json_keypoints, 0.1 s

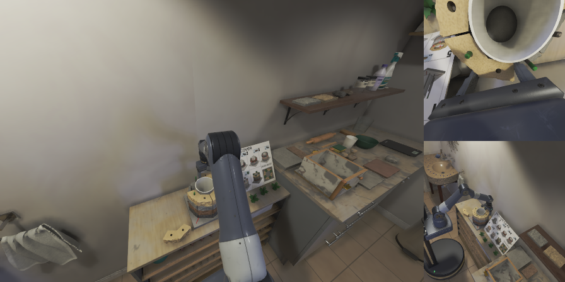R 608 -104 172, 1 0 -100, -11 99 0, 77. Base. Camera 23 117 829, 77 -34 -54, -40 -92 0
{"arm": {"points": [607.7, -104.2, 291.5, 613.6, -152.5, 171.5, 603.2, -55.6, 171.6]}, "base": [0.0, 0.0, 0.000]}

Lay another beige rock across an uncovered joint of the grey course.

{"arm": {"points": [608.7, -103.8, 292.6, 613.7, -144.6, 172.9, 604.4, -64.5, 172.3]}}
